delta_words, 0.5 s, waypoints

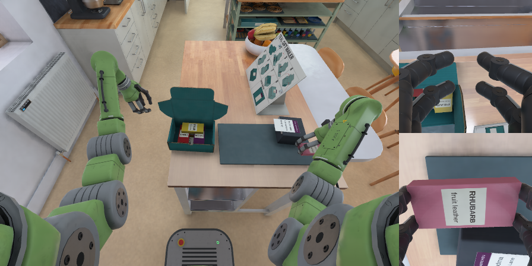R 493 632 362, 0 100 4, -100 0 -2, 104, tips 19 -61 147, 18 59 147, -18 59 147, -18 -61 147. L -255 574 553, 28 95 13, 0 -13 99, 23, tips 19 19 146, 18 -20 147, -18 -20 147, -18 20 147. Base. Head 0 55. Camera 730, 0 82 57, 100 0 0

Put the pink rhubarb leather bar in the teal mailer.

R left 174 up 15 away 28 cw 1 close 15t500522501i500466500m500465500r500536500 L left 1 tipaway 0 close 1t500500500i500500499m500500499r500500499 B500500500 E501500
